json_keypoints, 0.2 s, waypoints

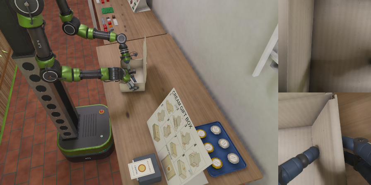R 485 -113 44, 55 -2 -84, -10 -99 -4, 26, tips 0 -15 143, 12 27 146, -12 28 146. L 470 91 19, 23 2 -97, -10 -99 -5, 126, tips 0 75 145, 12 -74 147, -12 -74 147. Base. Camera 427 -1092 1052, 5 67 -74, 99 -12 -4
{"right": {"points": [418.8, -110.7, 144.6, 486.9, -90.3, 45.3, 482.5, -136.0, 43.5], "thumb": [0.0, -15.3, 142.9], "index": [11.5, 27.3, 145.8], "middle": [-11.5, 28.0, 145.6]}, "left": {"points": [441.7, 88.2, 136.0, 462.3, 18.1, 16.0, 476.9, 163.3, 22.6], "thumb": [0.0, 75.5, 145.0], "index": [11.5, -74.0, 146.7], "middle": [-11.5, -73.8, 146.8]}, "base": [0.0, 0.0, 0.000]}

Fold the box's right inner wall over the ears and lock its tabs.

{"right": {"points": [419.0, -107.8, 132.4, 485.1, -103.2, 31.5, 482.6, -129.5, 32.1], "thumb": [0.0, -9.8, 141.5], "index": [11.5, 18.0, 143.9], "middle": [-11.5, 20.3, 144.7]}, "left": {"points": [440.9, 85.4, 131.9, 461.3, 18.2, 10.3, 475.9, 163.2, 20.3], "thumb": [0.0, 74.5, 146.0], "index": [11.5, -73.3, 146.6], "middle": [-11.5, -73.1, 146.3]}, "base": [0.1, -0.1, 0.000]}
